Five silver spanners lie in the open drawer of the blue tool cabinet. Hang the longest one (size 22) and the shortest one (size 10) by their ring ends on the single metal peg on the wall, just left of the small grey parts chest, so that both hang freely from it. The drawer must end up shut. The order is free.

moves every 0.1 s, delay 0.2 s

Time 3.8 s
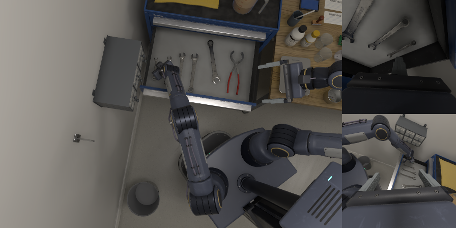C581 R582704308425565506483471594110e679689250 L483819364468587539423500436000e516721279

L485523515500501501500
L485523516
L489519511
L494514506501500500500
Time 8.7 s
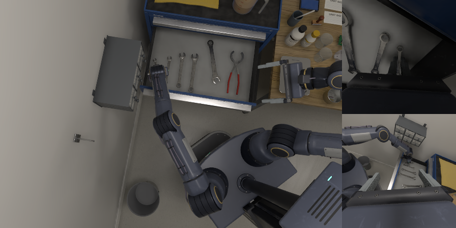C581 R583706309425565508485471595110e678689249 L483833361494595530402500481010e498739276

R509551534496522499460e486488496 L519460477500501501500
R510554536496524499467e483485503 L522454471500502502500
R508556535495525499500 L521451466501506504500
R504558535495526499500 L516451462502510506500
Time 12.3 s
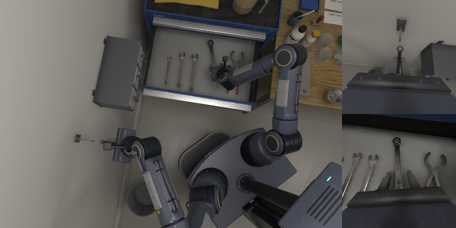C581 R566821370491577564599500514044e614711337 L444720257433573510515500599010e515669179

hold
hold
hold
hold
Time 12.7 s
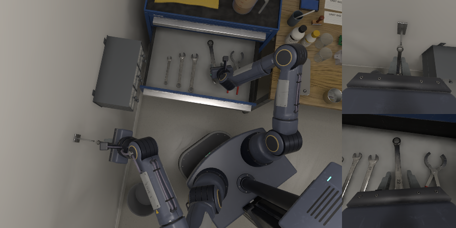C581 R566821370491577564599500514044e614711336 L443720257432573510515500599010e515669179

R500499499 L502499500
R500498499
hold
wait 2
L497504500500500499500
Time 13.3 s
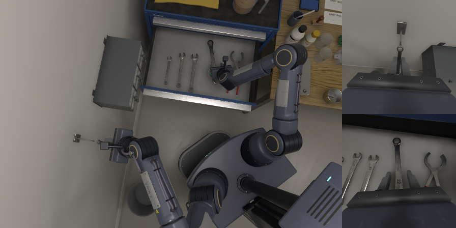C581 R565821370491577564599500514044e614711336 L443720257432573510515500599010e515669179

L493507502500500498500
L492506502500500498500
L494504500500500498500
L496503499500500498500
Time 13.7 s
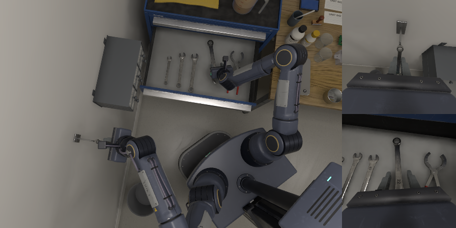C581 R565821370491577564599500514044e614711336 L441722258434574510515500599010e514668182

L496503499500500498500
L496503500
L495503500
L494503500501500504500
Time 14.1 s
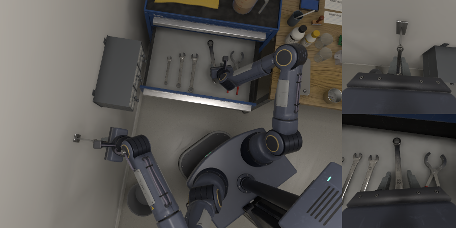C581 R565821370491577564599500514044e614711336 L439724258436576510515500599010e514668184

L494503500501500508500
L494503500502500512500
L494503500503500515500
L493503500503500517500
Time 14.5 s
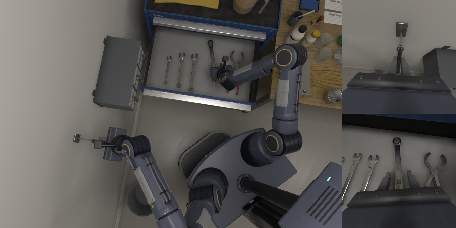C581 R565821370491577564599500514044e614711336 L436725258428569511515500599010e514668184

L492502501503500518500
L491502501503500517500
R500501501 L492501501502500514500
R499509509 L491500501502500511500
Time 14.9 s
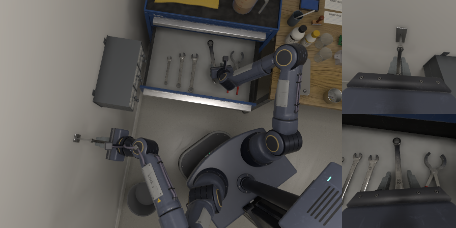C581 R565821370491577564599500514044e614711336 L432727259413548513515499599010e513668185

R497517518500501500500 L490500501501500508500
R496521522 L488500501501500505500
R496521519 L489501501501500503500
R498518512 L491501501
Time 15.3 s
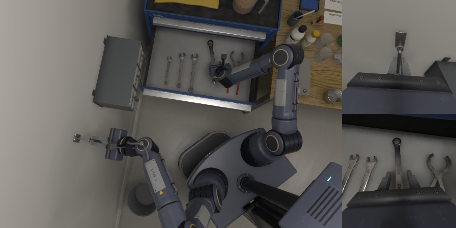C581 R564827376492577564599500513044e612717339 L427727260408536514515500599010e512667190

R499514506 L493501500
R500508502
L499501499
hold
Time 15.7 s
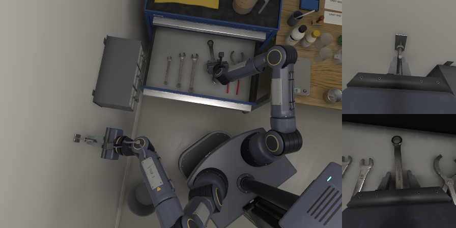C581 R563834380492577564599500513044e611723341 L424727260407535514515499599010e511667192

R501500500500501500460
R501500500500501500460
R501500500500500500460
hold
R500500499500500500464
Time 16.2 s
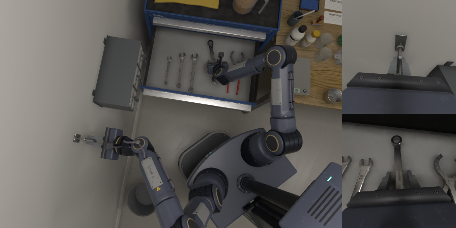C581 R563834380492577564599500512042e611723341 L424727260407534514515499599010e511667192

hold
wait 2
L501501499499500500530
hold
hold
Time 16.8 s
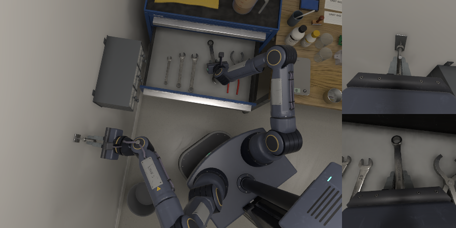C581 R563834380492577564599500512023e611723341 L424727260407534514515499599010e511667192

hold
hold
hold
hold
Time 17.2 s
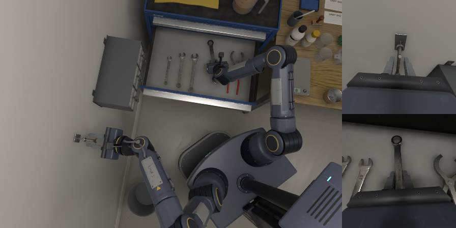C581 R563834380492577564599500512022e611723341 L424728260407535514515500599040e511667192

hold
R501496498 L508499498
R502488494 L521499496
R505477490 L533503487500499498500
R511469485 L541509473500498496500
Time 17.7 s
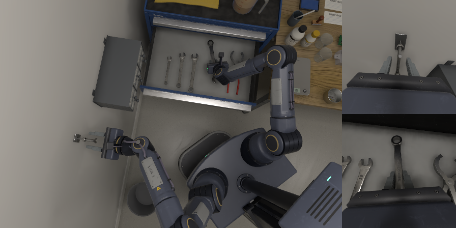C581 R563833380492577564599500512022e611723341 L425728260407535514515500599040e511667192

R516464481 L537517459500496494500
R518461478 L526525448499493491500
R514461475501498500500 L516530441499492488500
R506461470502496500500 L512531439499492488500
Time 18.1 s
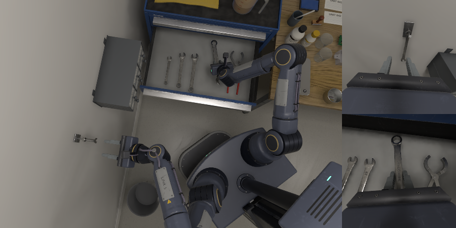C581 R569819373492577564599500512022e618707335 L442733247409541510511499599040e516670175

R492462464503493500500 L510532437499492488500
R475466460505490501500 L507532438500492487500e521515465
R462471458506487501500 L503532439500491487500e522514470
R456475458506486501500 L499532441500492488500e522511480
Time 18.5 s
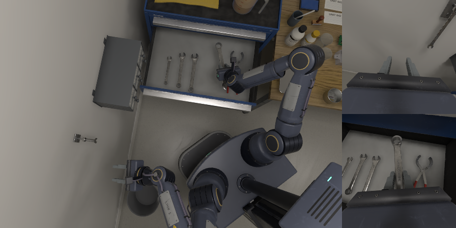C581 R569804359487574565598500520022e620695326 L447747221417556499499500600040e525676158

R454476457506485502500 L496531441501492488500e520507488
R454476457506485503500 L494528445501492489500e514502495
R455476458507486504500 L495523453501493490500e507499501
R454475457508486505500 L496518465501495493500e502498502
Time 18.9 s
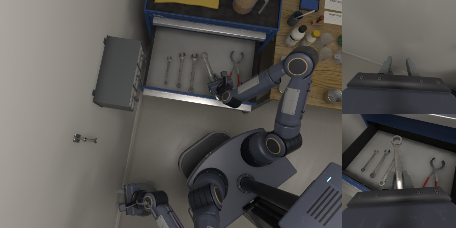C581 R550793341471568568592499540022e609691323 L446760196429570491487499599040e533679152

R455475458509485506500 L498510479501497496500
R455475457509485507500 L500504491
R454474457510485508500
R454474457511486510500
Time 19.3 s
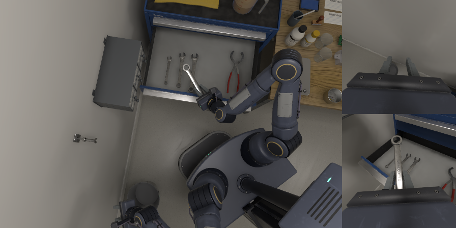C581 R533784325454558567583500556022e598691320 L444767184436576488481499598040e534678152

R454474457512486512500
R455473457513486513500
R456473457513485515500
R455471455513485517500
